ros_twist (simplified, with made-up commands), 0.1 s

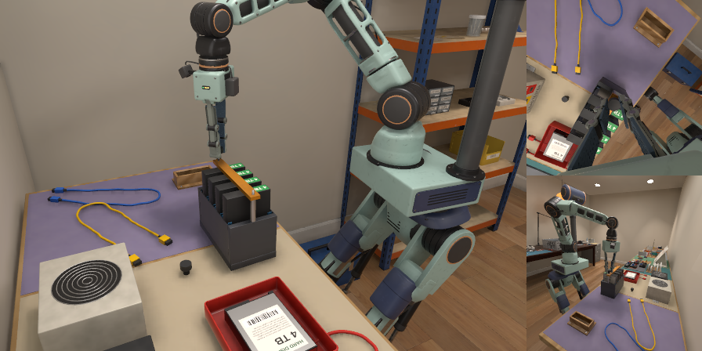R 505 -48 212, -1 -1 -100, -58 -82 1, 23. Base. Camera 696 808 569, -30 -84 -44, -94 33 1

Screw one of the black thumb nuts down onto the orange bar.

twist: {linear: {x: 0.001, y: 0.000, z: -0.021}, angular: {x: 0.00, y: 0.00, z: 0.00}}
gripper: {position: 0.000}
cmd_vel: {linear: {x: 0.000, y: 0.000}, angular: {z: 0.00}}
